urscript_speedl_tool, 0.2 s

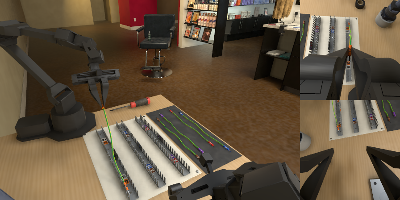R 62 342 259, -37 74 56, 90 14 41, 66. L -161 302 560, 22 79 -58, -91 -4 -40, 5. Camera 478, -1 46 89, 100 3 0

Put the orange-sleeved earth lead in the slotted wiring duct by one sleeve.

speedl(in_tool([0.000, 0.000, 0.000, 0.00, 0.00, 0.00]), a=5) # right
rq_move(0) # right
speedl(in_tool([-0.203, 0.003, 0.040, -0.22, 0.00, -0.01]), a=5) # left
rq_move(250) # left
